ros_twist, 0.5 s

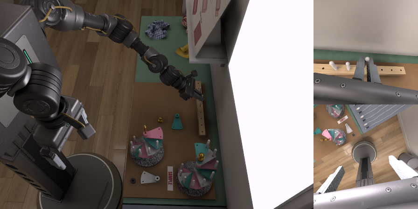R 369 -118 575, 0 0 -100, 0 -100 0, 110. L 636 455 117, 78 8 -62, 10 -99 0, 8. Base. Camera 651 -323 1140, -17 54 -82, 96 29 -1

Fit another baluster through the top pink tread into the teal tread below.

right_twist: {linear: {x: 0.000, y: 0.000, z: 0.000}, angular: {x: 0.00, y: 0.00, z: 0.00}}
right_gripper: {position: 0.110}
left_twist: {linear: {x: -0.068, y: -0.157, z: 0.095}, angular: {x: 0.00, y: -0.01, z: -0.65}}
left_gripper: {position: 0.000}
cmd_vel: {linear: {x: 0.000, y: 0.000}, angular: {z: 0.000}}
